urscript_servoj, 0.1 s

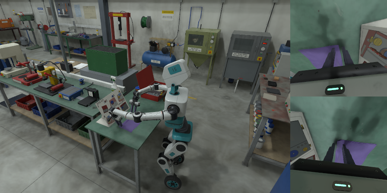R joints 78 28 -84 83 -94 71 -20, 544 -55 19, 10 33 -94, -95 30 0, 30. L joints 83 19 -88 36 -74 85 -92, 613 168 19, -10 -33 -94, 95 -30 0, 30. Torso joints 318. Base. Camera -59 1495 1219, 24 -83 -50, -96 -27 0
servoj([1.3678, 0.4973, -1.4593, 1.4538, -1.6339, 1.2322, -0.3405]) # right
rq_move(195) # right
servoj([1.4560, 0.3281, -1.5319, 0.6269, -1.2843, 1.4917, -1.6018]) # left
rq_move(195) # left
set_torso([0.318])
set_base([0.000, 0.000, 0.0000])

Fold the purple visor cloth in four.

servoj([1.3992, 0.4990, -1.4441, 1.4653, -1.6142, 1.2647, -0.3286]) # right
servoj([1.4866, 0.3427, -1.5270, 0.6564, -1.2806, 1.5170, -1.5769]) # left
set_base([0.000, 0.000, 0.0002])
